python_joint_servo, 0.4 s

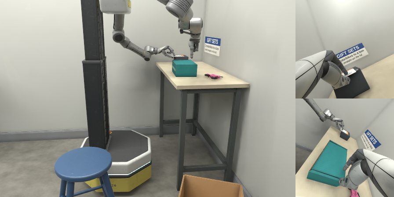R joints 52 40 -80 107 56 -40 4, 540 -6 927, 0 0 -100, 23 97 0, 14, tips 15 29 134, 17 73 136, 7 47 80, -11 43 71. L joints -14 26 8 67 -19 41 52, 479 529 859, 76 -19 -62, -64 -5 -77, 1, tips 16 -37 134, 18 -62 136, 7 -47 80, -11 -44 71. Torso joints 897. Base. Camera 214 -1589 1129, 2 95 -30, 100 -2 0
right.servo_j([0.915, 0.691, -1.396, 1.859, 0.983, -0.700, 0.066])
right.gripper.move(0.014)
right.move_thumb(0.015, 0.029, 0.134)
right.move_index(0.017, 0.073, 0.136)
right.move_middle(0.007, 0.047, 0.080)
right.move_ring(-0.011, 0.043, 0.071)
left.servo_j([-0.243, 0.446, 0.136, 1.163, -0.340, 0.711, 0.903])
left.gripper.move(0.001)
left.move_thumb(0.016, -0.037, 0.134)
left.move_index(0.018, -0.062, 0.136)
left.move_middle(0.007, -0.047, 0.080)
left.move_ring(-0.011, -0.044, 0.071)
torso.move(0.897)
base.move(0.000, 0.000, 0.000)

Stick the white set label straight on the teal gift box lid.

right.servo_j([0.916, 0.690, -1.397, 1.857, 0.985, -0.700, 0.064])
right.gripper.move(0.015)
left.servo_j([-0.242, 0.447, 0.135, 1.161, -0.340, 0.711, 0.903])
left.gripper.move(0.000)
left.move_thumb(0.016, -0.041, 0.134)
left.move_index(0.018, -0.055, 0.135)
left.move_ring(-0.011, -0.043, 0.071)
